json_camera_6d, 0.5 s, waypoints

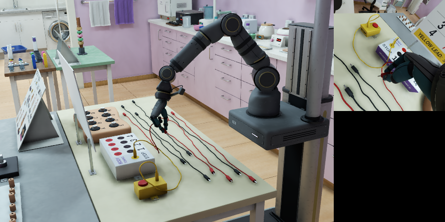R -12 71 1507, 33 90 29, -78 43 -46, 0, tips 9 30 105, 15 47 107, 6 38 53. Base. Camera 1456, -4 -94 -34
{"arm": {"position": [-0.012, 0.071, 1.507], "rotation": [0.537, 0.079, -0.840, -0.779, 0.430, -0.457], "gripper": 0.000, "thumb": [0.009, 0.030, 0.105], "index": [0.015, 0.047, 0.107], "middle": [0.006, 0.038, 0.053]}, "base": [0.000, 0.000, 0.000]}

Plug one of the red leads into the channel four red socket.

{"arm": {"position": [-0.178, 0.057, 1.540], "rotation": [0.401, 0.663, -0.632, -0.911, 0.218, -0.349], "gripper": 0.000, "thumb": [0.014, 0.046, 0.100], "index": [0.016, 0.032, 0.101], "middle": [0.006, 0.037, 0.054]}, "base": [0.000, 0.000, 0.000]}
